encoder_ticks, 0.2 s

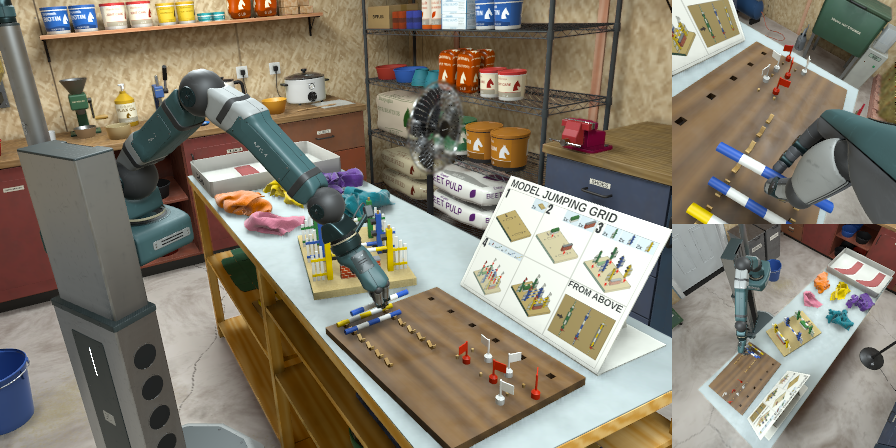R joints 84 46 88 19 39, 157 -638 96, 38 9 -92, -42 -87 -25, 1, tips 15 34 124, 16 57 126, 7 44 68. Torso joints 703. Base. Camera -702 -1179 684, 74 55 -37, 57 -82 -7
3007,2576,3046,2260,2497,1,15,34,124,16,57,126,7,44,68,703,0,0,2048

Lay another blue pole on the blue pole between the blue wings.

2989,2499,3071,2326,2534,0,15,39,123,16,53,124,7,44,67,703,0,0,2048
